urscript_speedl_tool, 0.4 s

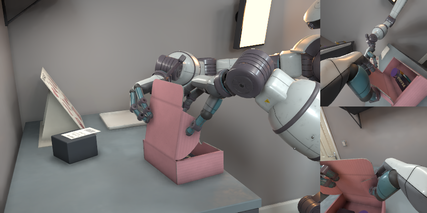R -46 271 1067, 12 72 -68, -90 -21 -38, 0, tips 22 44 152, 33 63 154, 6 65 152. L 58 248 920, -54 80 25, 23 43 -87, 67, tips 18 -13 153, 30 -101 154, 7 -99 154. Base. Camera 1283, -1 22 97, 100 5 0

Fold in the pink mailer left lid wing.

speedl(in_tool([0.001, -0.001, 0.001, 0.00, 0.00, 0.00]), a=5) # right
rq_move(255) # right
set_thumb([0.000, 0.000, 0.000]) # right
set_index([0.000, 0.000, 0.000]) # right
set_middle([0.001, -0.001, -0.004]) # right
speedl(in_tool([0.020, -0.073, 0.035, -0.01, 0.00, -0.20]), a=5) # left
rq_move(140) # left
set_thumb([0.007, -0.003, -0.001]) # left
set_index([0.000, 0.000, 0.000]) # left
set_middle([0.000, -0.005, -0.002]) # left
set_base([0.000, 0.000, 0.000])
